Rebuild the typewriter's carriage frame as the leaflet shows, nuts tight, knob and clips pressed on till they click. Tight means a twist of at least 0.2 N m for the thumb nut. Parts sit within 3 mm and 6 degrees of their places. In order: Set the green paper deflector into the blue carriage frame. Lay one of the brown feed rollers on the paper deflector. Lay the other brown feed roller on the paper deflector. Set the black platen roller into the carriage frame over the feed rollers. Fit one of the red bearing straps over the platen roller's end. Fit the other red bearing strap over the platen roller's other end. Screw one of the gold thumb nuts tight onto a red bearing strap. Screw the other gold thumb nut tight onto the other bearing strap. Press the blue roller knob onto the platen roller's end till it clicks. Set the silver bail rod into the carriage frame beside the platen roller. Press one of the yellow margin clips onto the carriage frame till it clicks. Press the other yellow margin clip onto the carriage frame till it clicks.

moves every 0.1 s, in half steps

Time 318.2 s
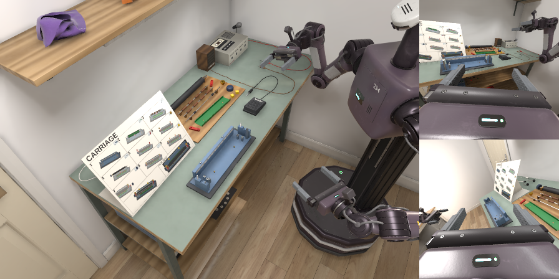C548 R555689512427517434441535573110e634743562 L569711388453510588588500548110e680710343

R501498502 L501498502
R501494502 L501494502
R503480503e500482500 L503480500e499480498
R504464502e502466499 L504462502e499462498
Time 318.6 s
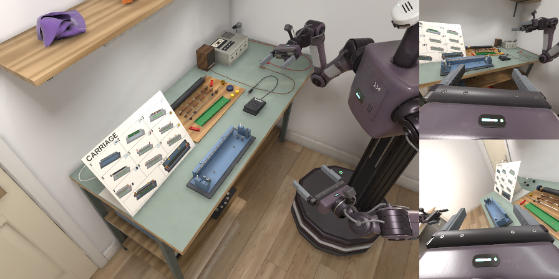C548 R554686512427517434441535573110e633741562 L569707388453510588588499548110e680709343

R504452502e497454503 L504452502e499456498
R503450500e494454505 L501450502e497458500
R501452502e495454504 L501450502e496456498
R501458502e500458500 L501458502e499456498
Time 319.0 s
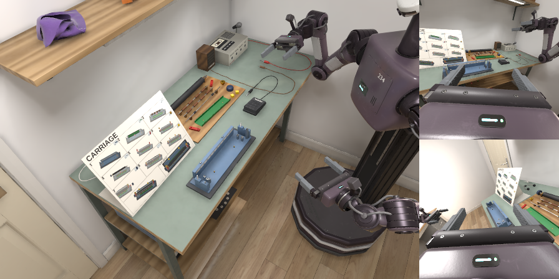C548 R555675512427517434441535573110e632731563 L569697388453510588588500548110e680699343

R501466502e506464495 L501466502e500458500
R501480502e511478488 L504478502e500466500
hold
hold
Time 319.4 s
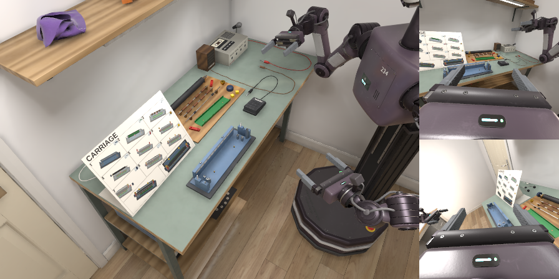C548 R555672512427517434441535573110e634726561 L569693388453510588588499548110e680692343

hold
hold
R504498502 L501498502
B502502499
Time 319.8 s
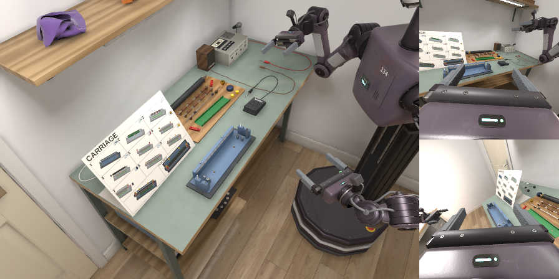C548 R555672512427517434441535573110e634726562 L569693388453510588588499548110e680693343

B508507494
B517515488
B527523483
B535529478
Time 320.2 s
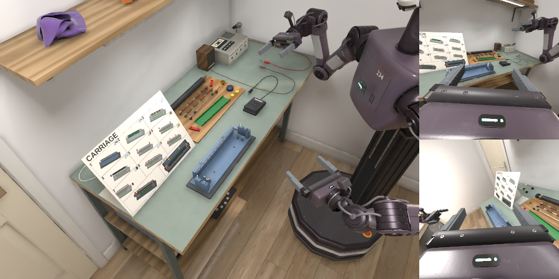C548 R549671509424517437444535575110e631726556 L558693385456510589590500544110e670693336

B541534474
R499498498 B545538471
B547540469
B548540468
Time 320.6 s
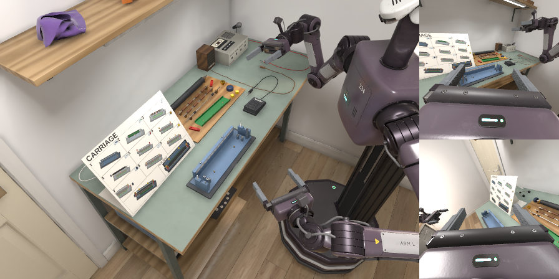C548 R534671500419517444452535580110e621726541 L532693375465510593594499535110e640692318

B548539469
B546537470
B541534473
B535529477
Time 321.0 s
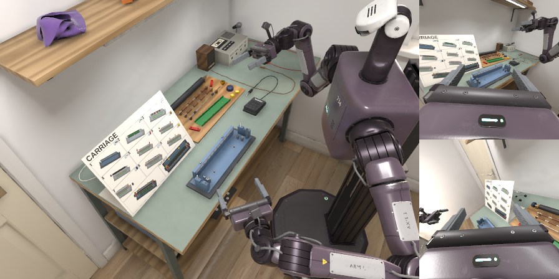C548 R519672493414517451459535584110e610726527 L506694370473510596596499527110e608693303

B528524482
B519517487
B510509493
hold
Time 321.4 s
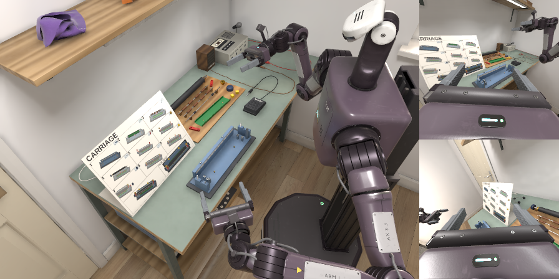C548 R514671491413517454462535586110e604726520 L497694368477509597597499524110e593693297

hold
hold
hold
hold
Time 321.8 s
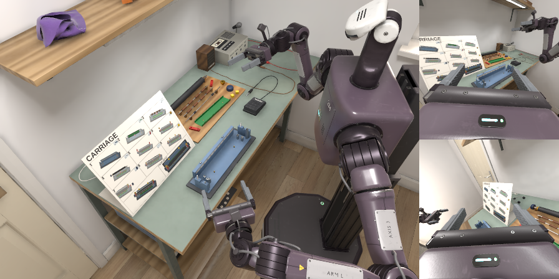C548 R515671492413517454462535586110e604726520 L497693369476510597597500524110e593693297

hold
hold
hold
hold
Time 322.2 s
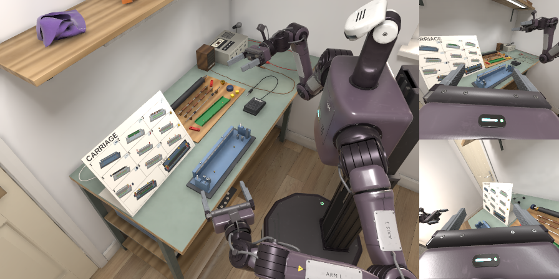C548 R515671492413517454462535586110e604726520 L497693369476510597597499524110e593693297

hold
R495518510506496498460e519492510
R486542517512490495460e539480524
R479564528518484490460e556464544
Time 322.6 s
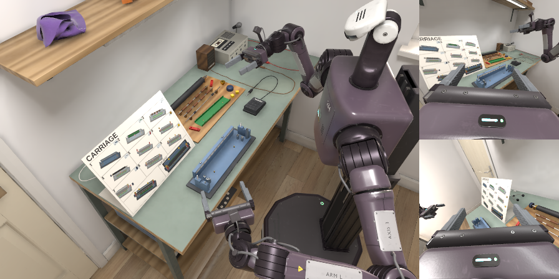C548 R512678494416523451458531586110e608724523 L497693369476509597597499524110e593693297

R473582536524480488500e563442562
R471590540526480488460e553426568
R471592540526480488500e524430559
R470590539525480486500
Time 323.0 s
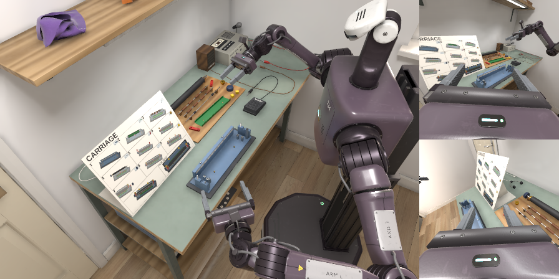C548 R505698503428541444447519583064e618710536 L497693369476510597597499524110e593693297

R469588537525480486500
R470588539526480488500
R471588540526480488500
R471586540526480488500e452438533
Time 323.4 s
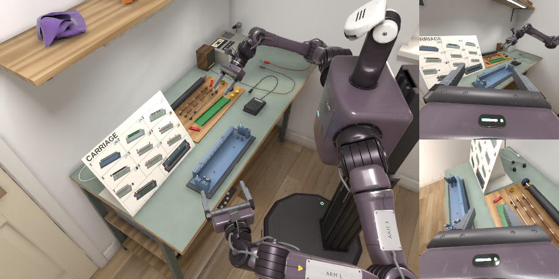C548 R498718512442559444435508576064e612695546 L497693369476510597597500524110e593693297

R474584541526480488500e440458519
R474584541524482488500e429486503
R476584539524482488500e423502493
R481568527521484490500e434498493
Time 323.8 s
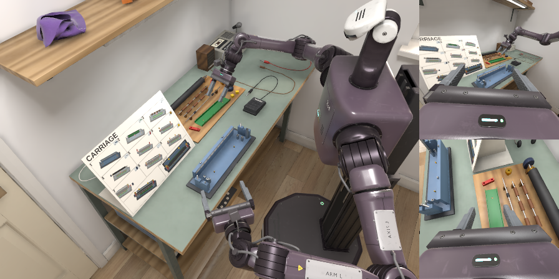C548 R492737521456573448425502566064e597690548 L497693369476510597597499524110e593693297

R489544518515490493500e455492496
R496524511509494495500e472492498
R498512504e480494498
R500506503503498500500e489494499
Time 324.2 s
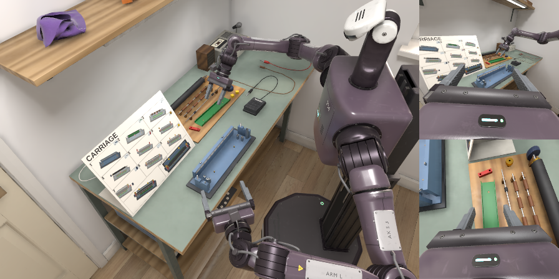C548 R490742523460577450422500563064e591688547 L497693369476510597597500524110e593693297

Re493494501
R501502502
hold
R502498499
hold
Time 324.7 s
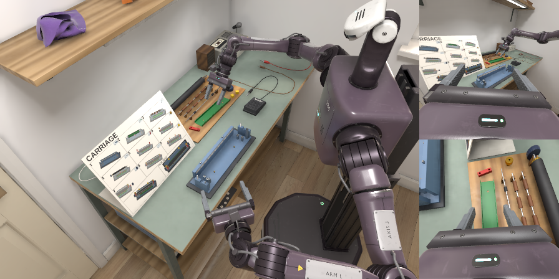C548 R490743523460577451422500563064e591687547 L497693369476510597597499524110e593693297

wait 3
R504498499
hold
hold
R502520496
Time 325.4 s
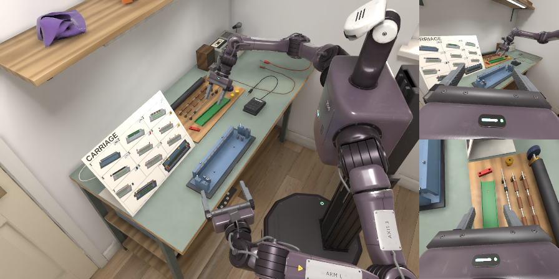C548 R490742523460577451422500563064e591687547 L497693369476510597597499524110e593693297

R502544493502500499500
R502550493
R500542497500500500500
R503534497
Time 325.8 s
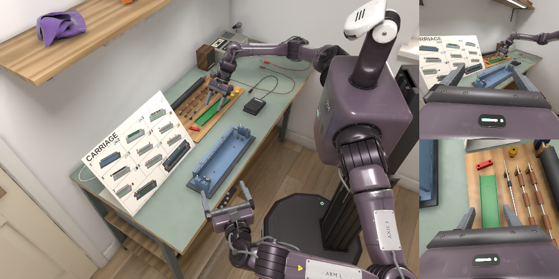C548 R490752522461578451422500563064e590691546 L497693369476510597597499524110e593693297

R503526497
R503512500
hold
hold
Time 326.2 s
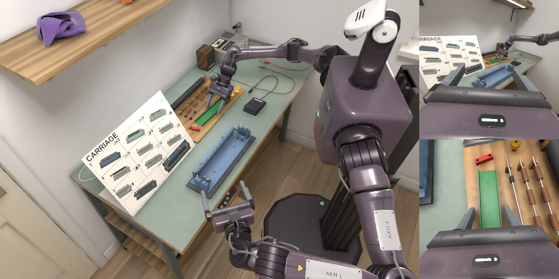C548 R490756522461578451422500563064e590692546 L497693369476510597597499524110e593693297

R502498499500500500460
R502498499500500500460
R502498499500500500460
R503498500500500500460
R503498500500500500460
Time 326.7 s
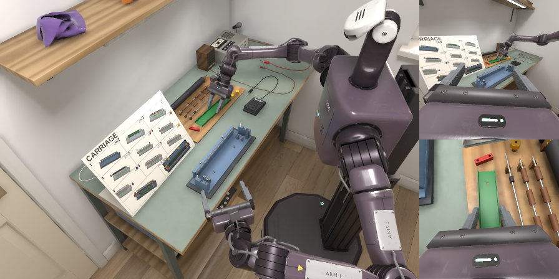C548 R490756522461578451422500563047e590692546 L497693369476510597597499524110e593693297

R503498500500500500490
R503498500500500500490
R503498500500500500490
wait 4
R502488499
R500472497
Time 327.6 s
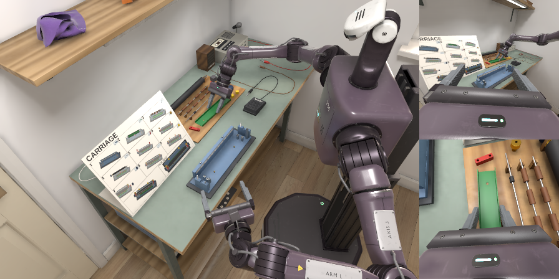C548 R490755522461578451422501563047e590691546 L497693369476510597597499524110e593693297

R502448490
R506432474
R511440446
R513454420500498500500
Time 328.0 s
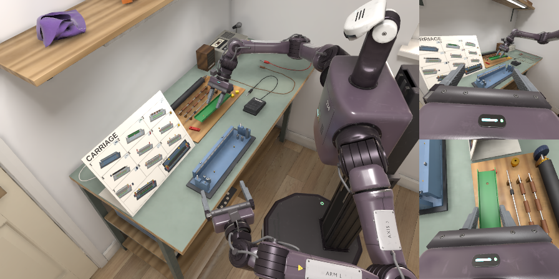C548 R491743516461578451422500563047e592688547 L497693369476510597597500524110e593693297

R513464407500496500500
R514468406
R514470406498498501500
R516474405498496501500
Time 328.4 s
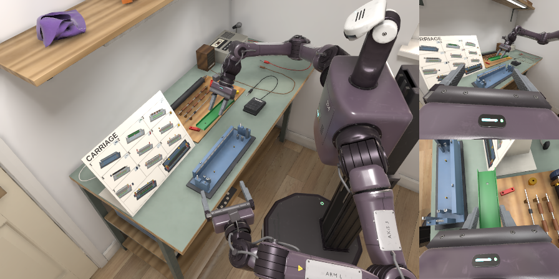C548 R493736495462578451421500561047e591690547 L497693369476510597597499524110e593693297

R515482403
R515490403
R515494403500496500500
R515496403
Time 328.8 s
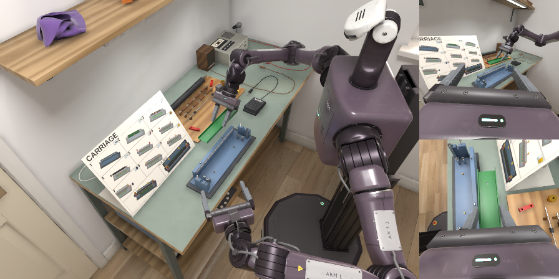C548 R496734476463578450420500560047e585695543 L497693369476510597597499524110e593693297

R515496403498498501500
R515496403498498501500
R515498403500496500500e449514468
R514500412e449508468
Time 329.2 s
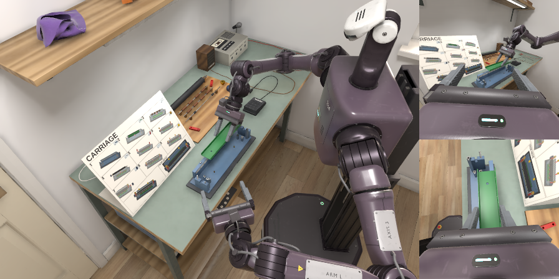C548 R499733451464578449418500558047e575700536 L497693369476510597597499524110e593693297

R510504441
R507506471
R505506490
R505504496
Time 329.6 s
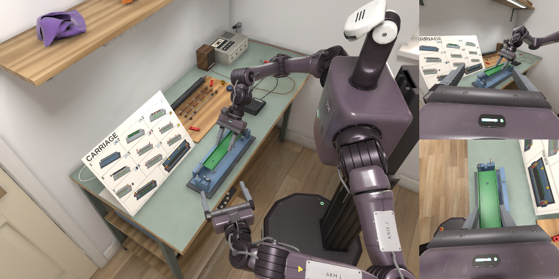C548 R500735442464578449418500557047e570701532 L497693369476510597597499524110e593693297

hold
R502500499
hold
hold
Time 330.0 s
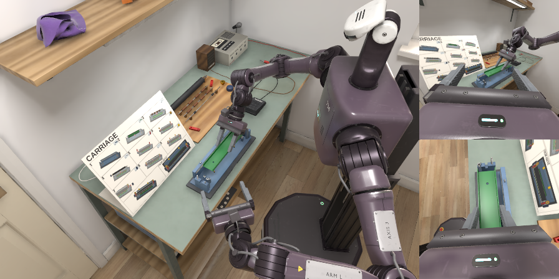C548 R500735442464578449418500557047e570702532 L497693369476509597597499524110e593693297

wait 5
R503498503
hold
R503498503
hold
hold
R503512503
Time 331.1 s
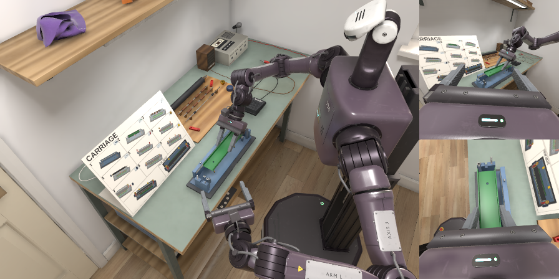C548 R500735442464578449418500557047e571702532 L497693369476509597597499524110e593693297

R503526503
R503540503500498500500
R503550503
R503552503
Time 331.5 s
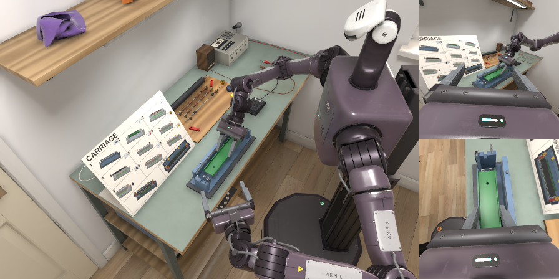C548 R500744442465578449418500557047e574704532 L497693369476510597597499524110e593693297

R503548503
R504534502
R501520502
R501512502
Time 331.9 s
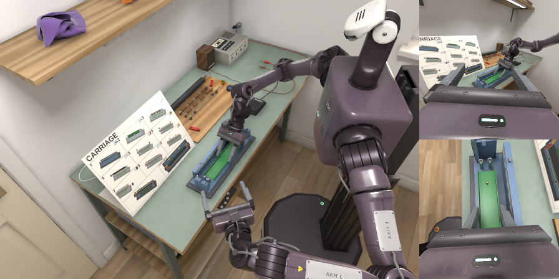C548 R500753442465578449418500557047e576707532 L497693369476510597597499524110e593693297

R501506502
hold
R503502503
hold
hold
R501498502500500500500
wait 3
R501498502500500500510
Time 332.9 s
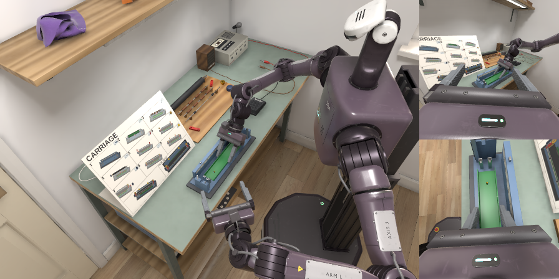C548 R500753442465578448418500557047e577707532 L497693369476510597597499524110e593693297

R501498502500500500508
hold
hold
hold
hold
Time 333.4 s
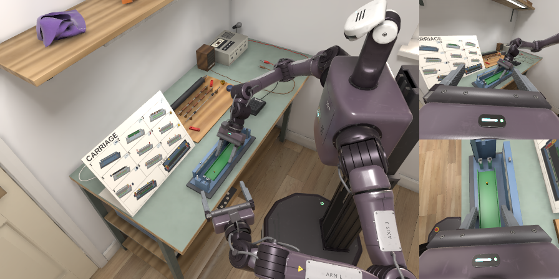C548 R500753442465578448418500557055e576707532 L497693369476509597597499524110e593693297

R504496502
R504484502
R503462503
R503428503
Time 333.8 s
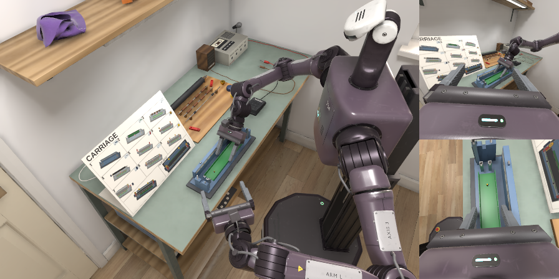C548 R500749442464578448418500557055e576706532 L497693369476510597597499524110e593693297

R499414517500500503500
R489430549500498506500
R480456578501498507500
R473480597499500508500
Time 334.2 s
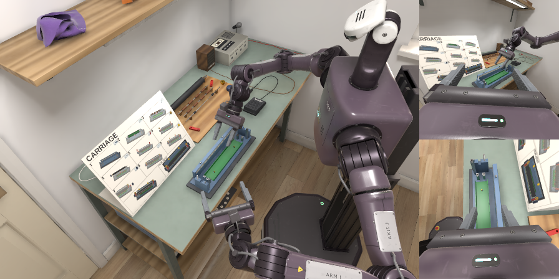C548 R498734452462577449417497556055e576698537 L497693368476509597597499524110e593693297

R471494604498500510464
R472500603499498511500
R472504603499498511500
R472508603501500510500
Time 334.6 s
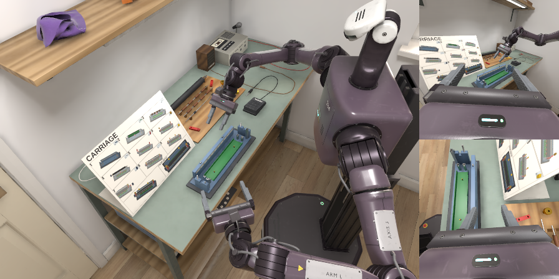C548 R491734475457573447417491556055e587692545 L497693369476509597597499524110e593693297

R472510603501500510500
R471512601499500511500
R471514601499500511500
R472512603501500510500
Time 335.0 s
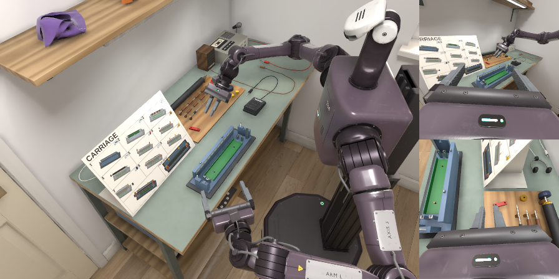C548 R484737498451569447418485555019e592688547 L497693369476510597597499524110e593693297

R474512601501500510500
R472514600501500510500
R472514600501498510500
R472512600501498510500
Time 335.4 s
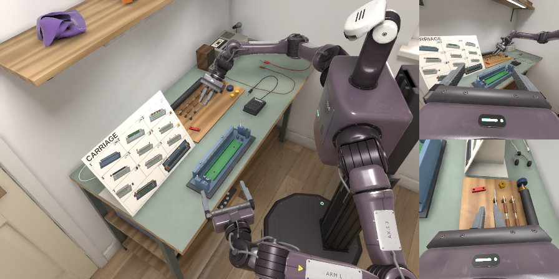C548 R477740521447565447419478554019e589687547 L497693369476510597597499524110e593693297

R476510589499500508500
R484508564500502506500
R491504539501500504500
R495500522
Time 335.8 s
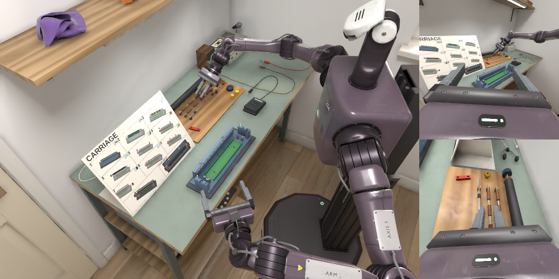C548 R473742536444562446420475554019e581686545 L497693369476510597597499524110e593693297

R498498513e487490498
R501500504500502500500e496492501
R501500502e500494500
hold
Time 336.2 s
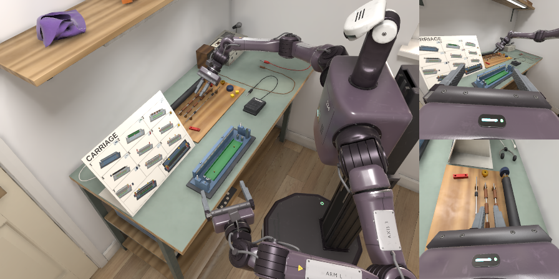C548 R472742537443562446420474555019e581685545 L497693369476510597597499524110e593693297

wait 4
R503498497
hold
R503498497
hold
hold
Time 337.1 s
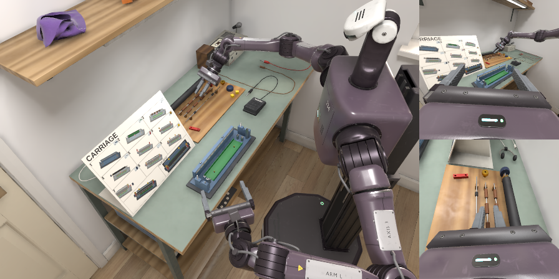C548 R472742537443562446420474555019e581685545 L497693369476510597597499524110e593693297

R503526497
R502550496498498501500e485506492
R500550497e484500493
R497532503501500502500e485498495
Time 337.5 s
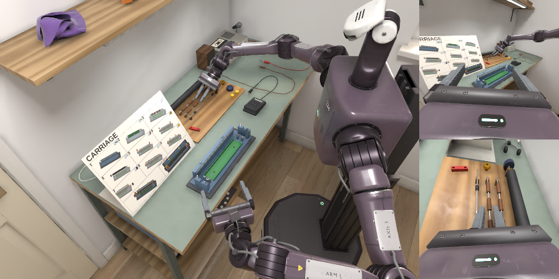C548 R472752537443562445420474554019e579685545 L497693369476510597597499524110e593693297

R498516501
hold
hold
R504498499500500500481
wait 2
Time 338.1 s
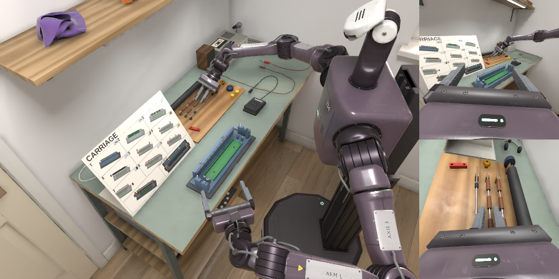C548 R472753537443562446420474554019e578685544 L497693369476510597597499524110e593693297

hold
hold
hold
hold
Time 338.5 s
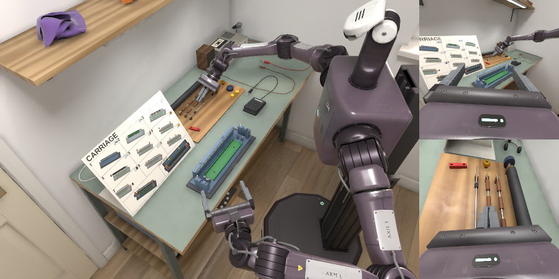C548 R472753537443562446420474554002e578685544 L497693369476510597597499524110e593693297

hold
R502488499
R503472497e504482507
R507444486
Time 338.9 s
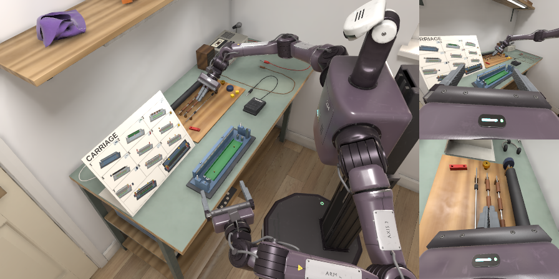C548 R472750537443562446420474554002e579683545 L497693369476510597597499524110e593693297

R512428471499500498500
R519436442496500495500
R524452417495500494500
R527460406495500494500
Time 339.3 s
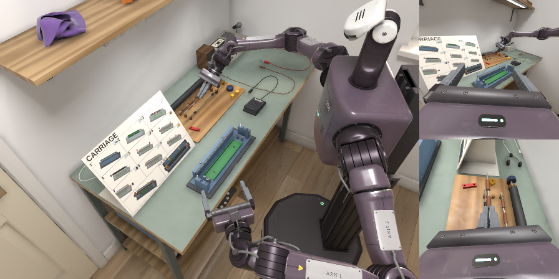C548 R475737525445563445419478555002e588679549 L497693369476510597597499524110e593693297

R529462404496500495500
R530470403495500494500
R529478402495500494500
R529488402495498494500
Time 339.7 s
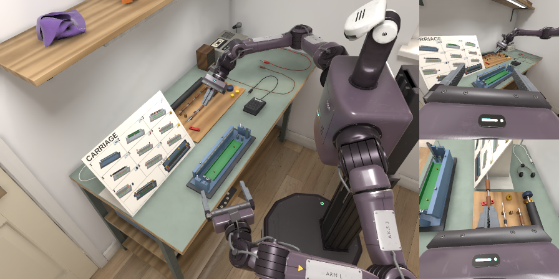C548 R481731504448563443419483556002e593678551 L497693369476510597597499524110e593693297

R531496400495498494500
R529502399495500494500
R529504399495500494500
R531504400495500494500
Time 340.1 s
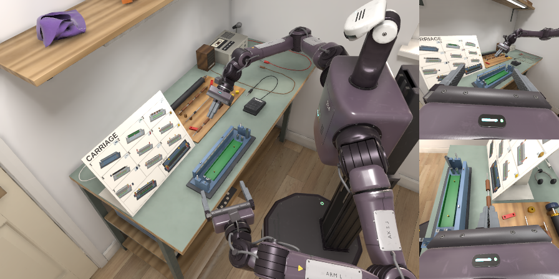C548 R487731481451564440418489556002e592681550 L497693369476510597597499524110e593693297

R529504402495500494500
R531504400495500494500
R531504400495500494500
R529502402495500494500
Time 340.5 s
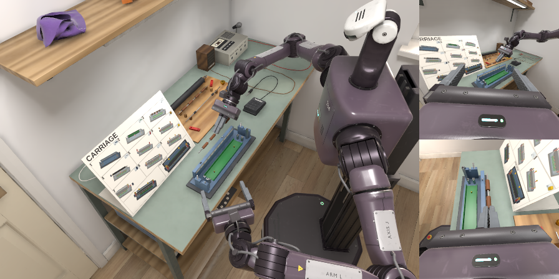C548 R494732459454564438418495557002e586686547 L497693369476510597597499524110e593693297

R527504408496500493500
R520508438498500494500
R512510471
R507506489
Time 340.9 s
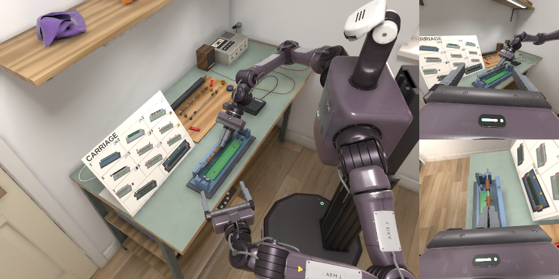C548 R498734444456564437418500557002e580692542 L497693368476509597597499524110e593693297

R505504496
R504502499
hold
R503500500
